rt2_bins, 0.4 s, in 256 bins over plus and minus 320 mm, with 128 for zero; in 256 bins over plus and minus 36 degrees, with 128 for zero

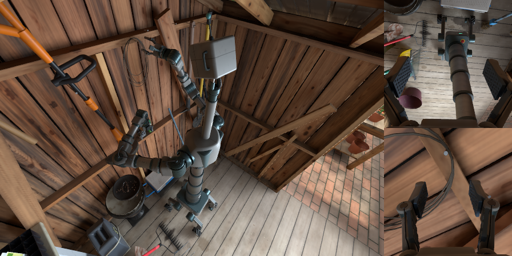R 542 -98 1851, 99 7 10, -5 -47 88, 59. L 440 109 1256, 0 0 -100, 0 -100 0, 96. Base. Camera -279 591 2241, 36 -57 -74, -81 -58 6

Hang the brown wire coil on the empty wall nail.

0 105 122 116 128 128 128 54 128 128 128 128 128 128 0 128 128 128
